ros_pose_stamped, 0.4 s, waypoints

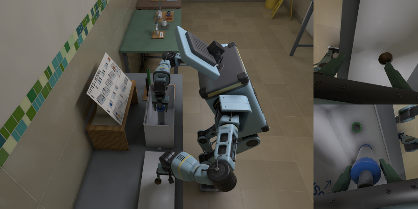R 436 -37 166, 0 0 -100, -99 14 0, 67. L 369 420 72, 1 -1 -100, 100 -1 1, 98. Base. Camera 338 1028 1264, 8 -71 -70, -100 -8 -4
right_pose: {position: {x: 0.4362, y: -0.0372, z: 0.1658}, orientation: {x: -0.657, y: 0.754, z: 0.001, w: 0.000}}
right_gripper: {position: 0.0666}
left_pose: {position: {x: 0.3689, y: 0.4202, z: 0.0720}, orientation: {x: 0.710, y: 0.704, z: 0.000, w: 0.006}}
left_gripper: {position: 0.0976}
base: {forward: 0.0000, left: 0.0000, turn_left: 0.000}

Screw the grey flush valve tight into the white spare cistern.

right_pose: {position: {x: 0.4362, y: -0.0372, z: 0.1678}, orientation: {x: -0.910, y: 0.414, z: 0.001, w: 0.000}}
left_pose: {position: {x: 0.3683, y: 0.4196, z: 0.0714}, orientation: {x: 0.710, y: 0.704, z: 0.001, w: 0.006}}
base: {forward: -0.0001, left: -0.0003, turn_left: 0.000}
